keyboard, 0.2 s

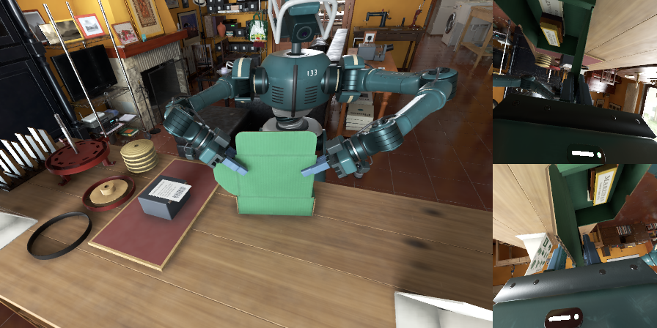R -34 405 542, 74 66 -7, 10 0 100, 31. L 138 417 526, -85 52 10, -12 0 -99, 7. Base. Camera 1450, -4 59 81, 100 6 0

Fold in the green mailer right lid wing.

R> a24 r3 w3 L> x7
